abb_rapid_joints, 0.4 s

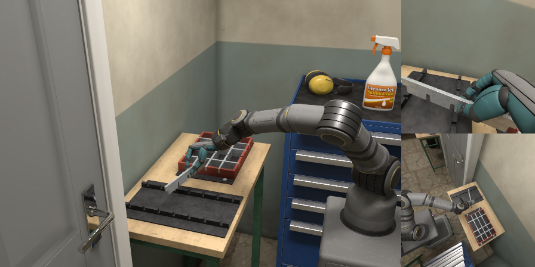R joints -64 42 -81 113 102 44 -40, 570 52 87, 24 47 -85, 93 -35 7, 0, tips 13 33 104, 20 45 106, 5 45 105. Torso joints 461. Base. Camera 173 1078 731, 30 -85 -43, -95 -32 -2
MoveAbsJ [-63.5,42.0,-80.8,113.1,101.9,43.9,-39.6], vmax, fine, tool0;
g_MoveTo 0.0;
Set_thumb [12.7,33.5,103.9];
Set_index [19.7,45.4,105.6];
Set_middle [5.1,45.4,104.9];
Set_torso [460.9];
Set_base [0.0,0.0,0.0];

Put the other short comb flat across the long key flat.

MoveAbsJ [-68.0,44.2,-86.9,118.7,100.2,32.7,-25.2], vmax, fine, tool0;
Set_thumb [19.7,71.6,77.7];
Set_index [14.8,23.8,94.0];
Set_middle [3.2,26.9,92.4];
Set_base [0.0,-0.1,0.0];
